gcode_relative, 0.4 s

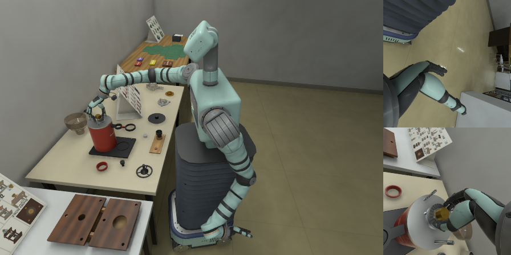R 595 -215 959, 0 -1 -100, 94 35 0, 38, tips 12 14 104, 18 65 105, 4 64 105. L -130 396 653, -89 45 7, 31 49 81, 81, tips 13 10 103, 18 -89 104, 3 -90 105. Base. Camera 263 782 1633, -16 -77 -62, -99 16 5

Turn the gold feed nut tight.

T1 G91 G1 X0.0 Y0.0 Z0.0 A0.2 B-0.1 C0.4 S27.9
T1 M100 (thumb) -0.2 8.3 0.1
T1 M100 (index) 0.4 -7.2 0.1
T1 M100 (middle) 0.0 -7.1 0.0
